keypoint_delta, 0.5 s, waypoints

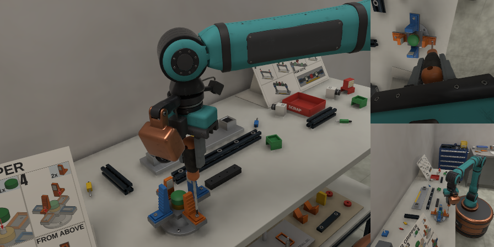R -22 398 592, 0 100 0, 83 0 -55, 31. Camera 620, -4 47 88, 100 9 0

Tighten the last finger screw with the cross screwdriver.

R499502499508500450493500551
